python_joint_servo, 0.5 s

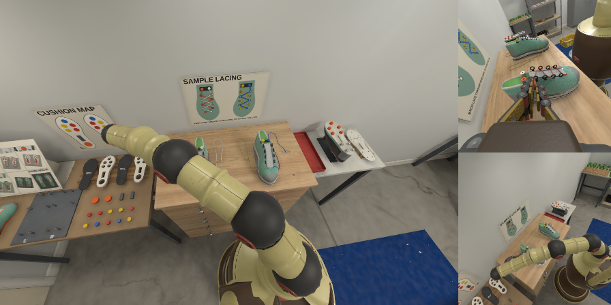R joints -47 40 33 44 -35 111 159, 533 325 1087, -6 -86 -51, -95 21 -24, 3. Torso joints 252. Camera 47 193 1732, 57 -10 -82, -16 -99 1
arm.servo_j([-0.820, 0.693, 0.571, 0.774, -0.618, 1.942, 2.776])
arm.gripper.move(0.003)
torso.move(0.252)

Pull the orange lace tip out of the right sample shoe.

arm.servo_j([-0.854, 0.596, 0.589, 0.824, -0.628, 1.848, 2.691])
arm.gripper.move(0.000)
